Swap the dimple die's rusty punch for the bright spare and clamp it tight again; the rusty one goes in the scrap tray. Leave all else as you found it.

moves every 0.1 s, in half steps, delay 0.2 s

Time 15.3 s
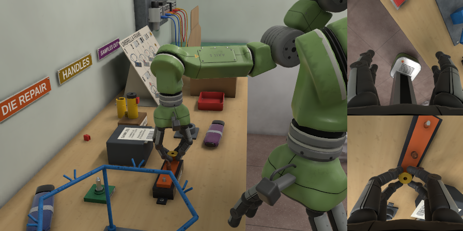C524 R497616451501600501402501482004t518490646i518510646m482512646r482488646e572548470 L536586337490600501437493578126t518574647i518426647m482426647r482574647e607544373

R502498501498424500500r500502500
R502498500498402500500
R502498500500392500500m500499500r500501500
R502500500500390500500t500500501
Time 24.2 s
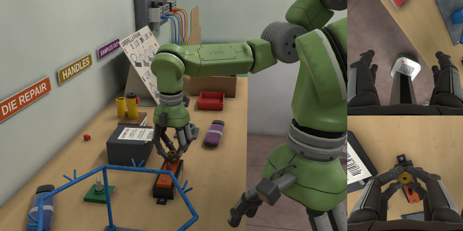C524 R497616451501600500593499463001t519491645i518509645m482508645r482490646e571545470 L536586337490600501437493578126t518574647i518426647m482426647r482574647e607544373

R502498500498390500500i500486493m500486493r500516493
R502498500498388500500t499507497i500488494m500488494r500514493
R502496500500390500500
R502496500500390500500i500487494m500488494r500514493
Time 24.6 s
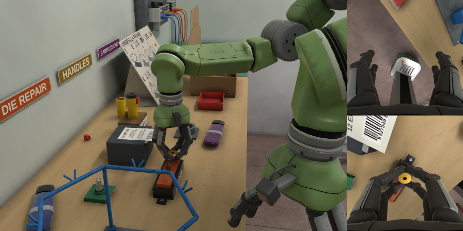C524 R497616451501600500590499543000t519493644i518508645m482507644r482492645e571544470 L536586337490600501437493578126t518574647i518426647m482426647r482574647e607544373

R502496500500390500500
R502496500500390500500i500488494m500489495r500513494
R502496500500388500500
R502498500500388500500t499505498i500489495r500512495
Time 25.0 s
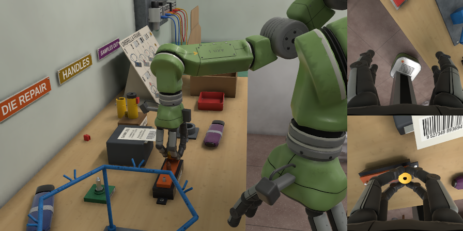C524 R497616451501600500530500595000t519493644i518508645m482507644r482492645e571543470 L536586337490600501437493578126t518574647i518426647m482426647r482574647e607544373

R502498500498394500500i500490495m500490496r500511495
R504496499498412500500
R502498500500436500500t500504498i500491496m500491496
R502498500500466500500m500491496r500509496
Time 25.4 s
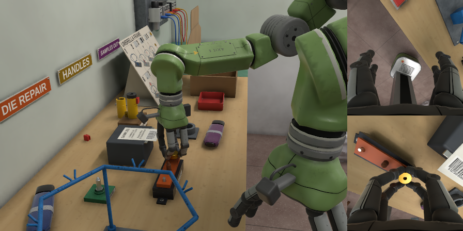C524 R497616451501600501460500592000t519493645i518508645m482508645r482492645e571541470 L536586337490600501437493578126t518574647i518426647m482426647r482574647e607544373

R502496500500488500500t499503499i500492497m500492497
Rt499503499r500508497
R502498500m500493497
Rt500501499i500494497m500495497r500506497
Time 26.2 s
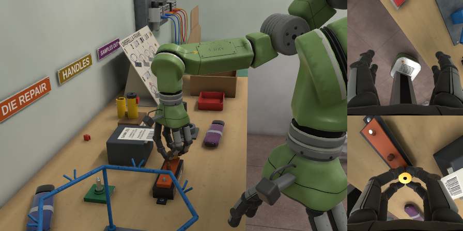C524 R497616451501600500429500570002t519491645i518509645m482509645r482491646e571540470 L536586337490600501437493578126t518574647i518426647m482426647r482574647e607544373

R502498501500576500500t500495501i500508501m500508501r500492501
R502500501500598500500i500503501m500503501r500497501
R502500501500606500500
R502498501500608500500i500499500m500499500r500501500
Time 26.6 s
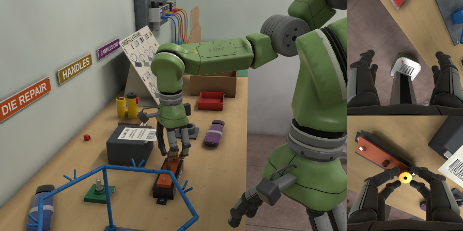C524 R497616451501600500458500591021t518481646i518518646m482518646r482482646e571541470 L536586336490600501437493578126t518574647i518426647m482426647r482574647e607544373

R500498500500610502500
R500498500500610502500
R502500501500610500500
R502500501500608500500
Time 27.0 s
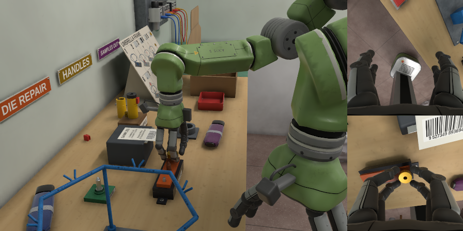C524 R497616451500600500546500589022t518481647i518519647m482519647r482481647e571543470 L536586337490600501437493578126t518574647i518426647m482426647r482574647e607544373

R502498501500608500500
R502498500500610500500
R502498500500610500500
R502500500500610500500
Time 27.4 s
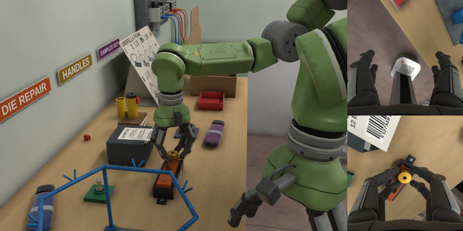C524 R497616451500600500596500528022t518481647i518519647m482519647r482481647e572545470 L536586337490600501437493578126t518574647i518426647m482426647r482574647e607544373

R500500502500610500500
R500498502500608500500
R502498501500608500500
R502498500500610500500
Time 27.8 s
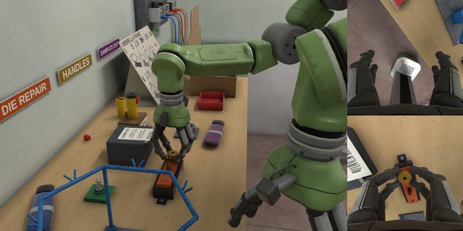C524 R497616451500600500586500449022t518481647i518519647m482519647r482481647e572546470 L536586337490600501437493578126t518574647i518426647m482426647r482574647e607544373

R502500500500610500500
R500498500500610500500
R502500501500608500500
R502500501500608500500
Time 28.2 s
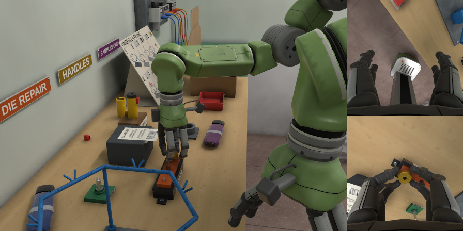C524 R497616451500600500522500403022t518481647i518519647m482519647r482481647e572548470 L536586337490600501437493578126t518574647i518426647m482426647r482574647e607544373

R502498501500610500500
R502498501500610500500
R500498500500610502500
R502500501500606500500
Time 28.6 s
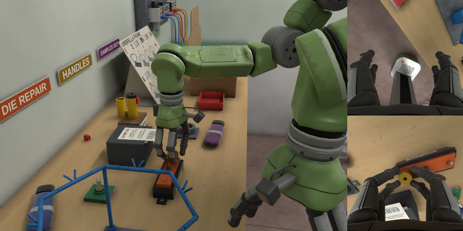C524 R498616451500600500445501417022t518481647i518519647m482519647r482481647e572549470 L536586337490600501437493578126t518574647i518426647m482426647r482574647e607544373

R500498502500588500500
R500498502500564500500
R502498500500534500500
hold
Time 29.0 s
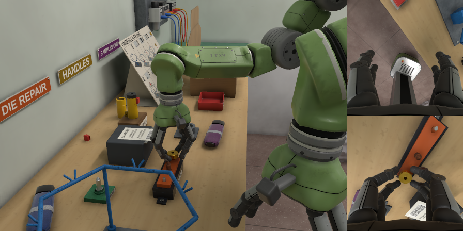C524 R497616451501600501404501473022t518481647i518519647m482519647r482482647e572550470 L536586337490600501437493578126t518574647i518426647m482426647r482574647e607544373

hold
hold
Rt500506500i500495500m500495500r500505500
hold
Rt500506500i500495500m500495500r500505500
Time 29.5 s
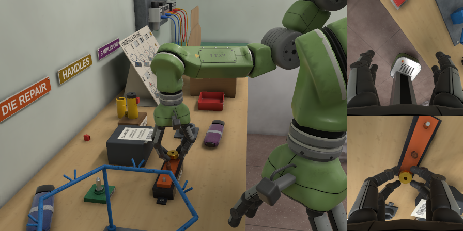C524 R498616451501600501402501482022t518481647i518519647m482519647r482482647e572550470 L536586337490600501437493578126t518574647i518426647m482426647r482574647e607544373

Rt500501500i500499500m500499500r500502500
Rt500505498i500493497m500493497r500507497
Rt500509496i500487494m500486494r500514494
R502500501500488500500t500514494i500481491m500480491r500519491
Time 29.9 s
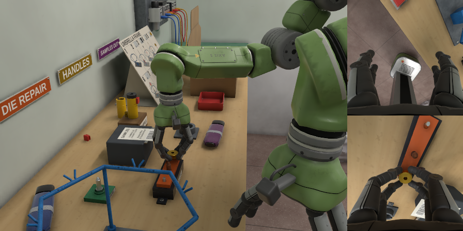C524 R498616451501600501402501482010t518487647i518514647m482514647r482487647e572550470 L536586337490600501437493578126t518574647i518426647m482426647r482574647e607544373

R502498501500466500500t500509496i500487495m500486494r500514494
R502498500500438500500t500505498i500490497m500490496r500509496
R502498500500412500500r500509496
R502498500498396500500
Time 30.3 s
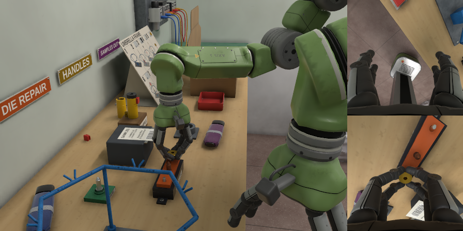C524 R497616451501600501404501470000t519493645i518509644m482509645r482492644e572550470 L536586337490600501437493578126t518574647i518426647m482426647r482574647e607544373

R502498500498390500500t499506497i500489495m500489495r500511495
R502498500500388500500
R502498500500390500500i500488495m500488495r500512495
R502498500500390500500i500489495m500489495r500511495
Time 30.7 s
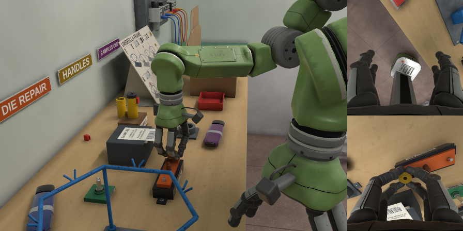C524 R497616451500600500457500410000t519493645i518508645m482509645r482492645e572549470 L536586337490600501437493578126t518574647i518426647m482426647r482574647e607544373

R502498501500390500500i500490495
R502498501500390500500m500490496r500511496
R502498500500390500500
R502498500500388500500
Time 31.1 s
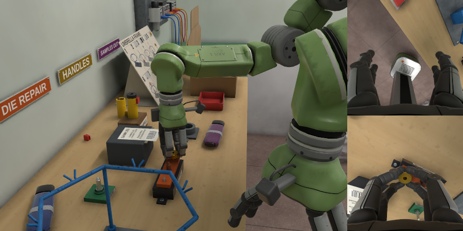C524 R497616451500600500536500407000t519492645i518508645m482508645r482492645e572548470 L536586337490600501437493578126t518574647i518426647m482426647r482574647e607544373

R502498501500388500500t500506497i500491496m500491496r500510495
R502498501498390500500i500492496m500492496
R502498500500390500500t500505498i500492497r500509496
R502498500500390500500r500510496
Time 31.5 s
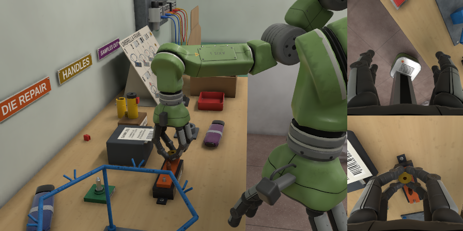C524 R497616451500600500593500464000t519492645i518508645m482508645r482491645e572547470 L536586337490600501437493578126t518574647i518426647m482426647r482574647e607544373

R502498500500390500500t499506498i500490496m500491496r500511496
R502498500500390500500
R502498500500390500500
R502498500500390500500t499504498i500493497m500494497r500507497
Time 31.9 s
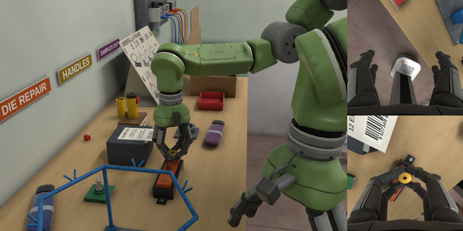C524 R497616451501600500590499543000t519492645i518508645m482508645r482492645e572546470 L536586337490600501437493578126t518574647i518426647m482426647r482574647e607544373

R502498501498390500500t499502499i500496498m500497498r500504498
R502498501498390500500t499500499i500498499m500498499r500502499
R502498500500390500500t499500500i500498500m500499500
R502498500500390500500t500502499i500496498m500496498r500504498
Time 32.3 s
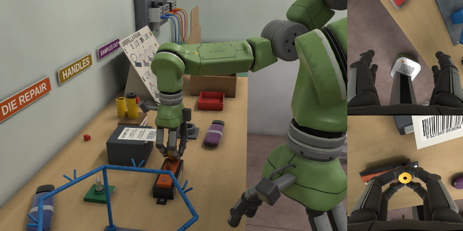C524 R497615451500600500540500592001t519492645i518509645m482509645r482491645e572544470 L536586337490600501437493578126t518574647i518426647m482426647r482574647e607544373

R502500501500388500500t500505498i500491496m500491496r500509496
R502500501500402500500t500507497i500488495m500489495r500511495
R502498500500422500500
R502498500500450500500
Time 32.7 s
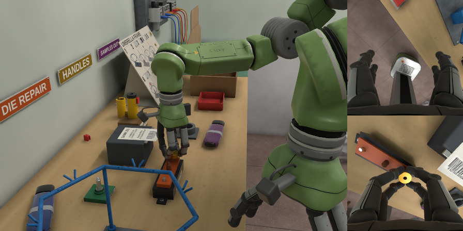C524 R497615451500600500460500592001t519492645i518509645m482509645r482491645e571543470 L536586337490600501437493578126t518574647i518426647m482426647r482574647e607544373

R502498500500478500500t499502499i500495498m500495498r500505498
Rt499501500m500496499r500504499
Ri500496499m500497499
Rt499501500r500504499
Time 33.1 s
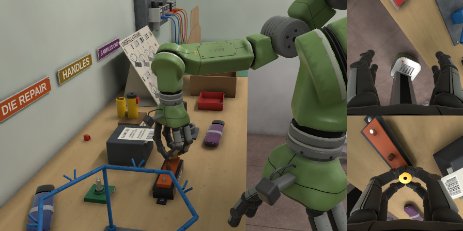C524 R497615451500600500427500569000t519493645i518509645m482509645r482492645e571542470 L536586337490600501437493578126t518574647i518426647m482426647r482574647e607544373

R502498501500502500500t499500500i500497499m500498499r500503499
R502500501500506500500t499496500i500502500m500502500r500498500
R502500500500520500500t500491501i500507501m500507501r500492501
R502500500500538500500t500490501i500509501m500509501r500491501
R502498501500562500500i500508501m500508501r500491501
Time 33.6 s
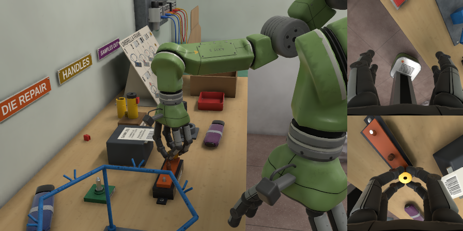C524 R497615451500600500428500570002t519492646i518510646m482509645r482491646e571542470 L536586337490600501437493578126t518574647i518426647m482426647r482574647e607544373

R500498502500588500500r500496500
R500498502500604500500i500501500m500501500
R502498501500610500500
R502500501500610500500
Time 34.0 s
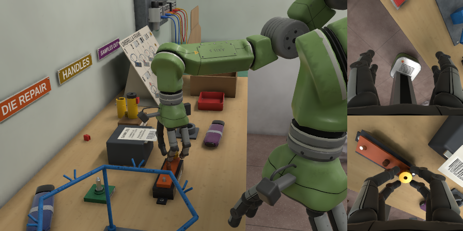C524 R498615451501600500466500594021t519481647i518519647m482519647r482482646e571543470 L536586337490600501437493578126t518574647i518426647m482426647r482574647e607544373

R500500500500610502500
R500498500500608502500
R502498500500608500500
R502498501500610500500
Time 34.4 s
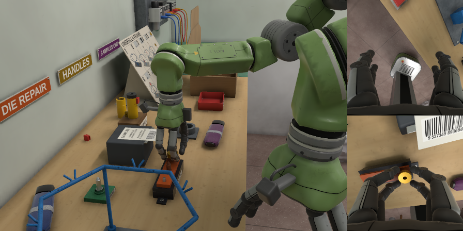C524 R497615451500600500546500589022t519481647i518519647m482519646r482482646e572545470 L536586337490600501437493578126t518574647i518426647m482426647r482574647e607544373

R502500501500610500500
R502500500500610500500
R500498500500610500500
R502498501500610500500
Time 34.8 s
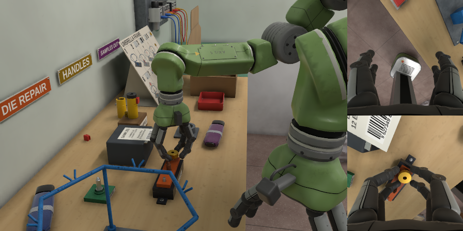C524 R498615451500600500596500528022t519481647i518519647m482519646r482482646e572546470 L536586337490600501437493578126t518574647i518426647m482426647r482574647e607544373

R502498501500608500500
R502500500500608500500
R502500500500610500500
R502498501500610500500
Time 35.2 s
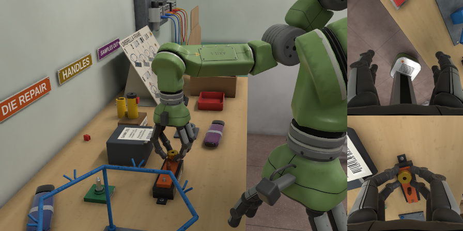C524 R498615451500600500586500450022t519481647i518519647m482519646r482482646e572547470 L536586337490600501437493578126t518574647i518426647m482426647r482574647e607544373

R502498501500610500500
R500498500500610500500
R500500500500608500500
R502500501500608500500
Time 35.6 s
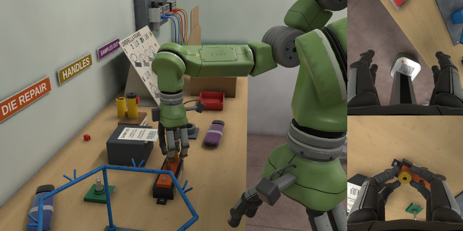C524 R498615451500600500532500405022t519481647i518519647m482519646r482482646e572549470 L536586337490600501437493578126t518574647i518426647m482426647r482574647e607544373

R502500501500610500500
R500498502500610502500
R500498502500610502500
R502498500500598500500
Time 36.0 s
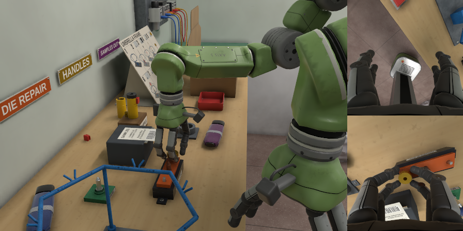C524 R498616451500600500445501417022t519481647i518519647m482519646r482482646e572550470 L536586337490600501437493578126t518574647i518426647m482426647r482574647e607544373

R502498500500576500500
R502500501500548500500
R502498501500522500500
hold
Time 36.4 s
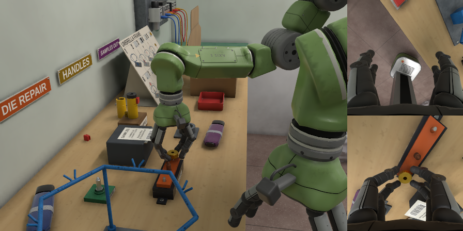C524 R497615451500600501404501473022t519481647i518519647m482519646r482482646e572550470 L536586337490600501437493578126t518574647i518426647m482426647r482574647e607544373

hold
hold
Rt500505500i500495500m500495500r500504500
R500500500
Rt500505500i500495500m500495500r500504500
